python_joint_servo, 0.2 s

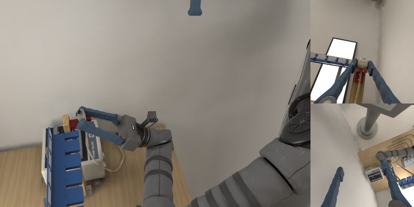R joints 158 4 -127 77 -57 113 165, 416 0 546, 0 0 -100, -45 89 0, 124. L joints 46 45 -75 111 -21 -133 -44, 569 326 320, 62 53 58, 64 -77 2, 30. Camera 137 761 883, 34 -67 -66, -89 -46 0
right.servo_j([2.765, 0.078, -2.217, 1.346, -0.994, 1.977, 2.884])
right.gripper.move(0.124)
left.servo_j([0.800, 0.785, -1.314, 1.944, -0.364, -2.315, -0.766])
left.gripper.move(0.030)

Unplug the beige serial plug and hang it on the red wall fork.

left.gripper.move(0.043)
